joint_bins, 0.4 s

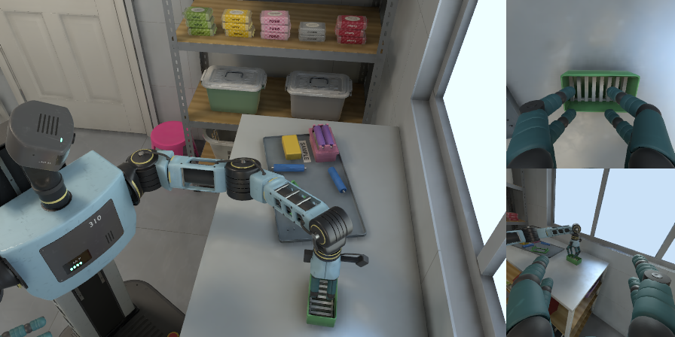R joints 34 56 21 121 115 -71 67, 414 -230 325, 51 86 -7, 85 -49 22, 112, tips 19 -66 131, 19 66 131, -19 66 131, -19 -66 131. L joints 94 32 -71 50 -102 107 -43, 608 303 68, 2 1 -100, 51 -86 0, 43, tips 19 30 131, 19 -29 131, -19 -30 131, -19 29 131. Torso joints 524. Base. Camera 833 -207 987, -46 54 -70, 77 64 -1

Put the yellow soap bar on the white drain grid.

128 128 128 127 128 128 127 255 128 128 128 128 128 128 128 128 128 128 128 128 129 204 125 216 141 127 147 253 128 151 128 128 105 128 128 105 128 128 151 128 128 128 128 128
